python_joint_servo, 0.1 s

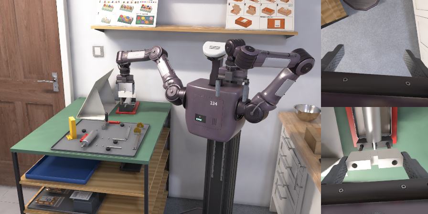R joints 33 140 -94 64 -65 57 -6, -97 -739 156, 0 0 -100, -51 86 0, 96. L joints 8 147 29 111 83 115 -62, 259 165 384, 0 0 -100, 0 100 0, 110. Torso joints 632. Base. Camera 1506 655 779, -78 -53 -33, -57 82 2
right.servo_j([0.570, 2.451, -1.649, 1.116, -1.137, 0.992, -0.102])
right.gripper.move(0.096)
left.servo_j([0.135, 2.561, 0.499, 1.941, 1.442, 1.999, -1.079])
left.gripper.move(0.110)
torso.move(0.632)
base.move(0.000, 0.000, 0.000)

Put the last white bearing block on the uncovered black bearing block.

right.servo_j([0.571, 2.448, -1.647, 1.122, -1.136, 0.980, -0.096])
right.gripper.move(0.086)
left.servo_j([0.135, 2.561, 0.501, 1.940, 1.438, 1.998, -1.082])
base.move(0.000, 0.000, -0.001)
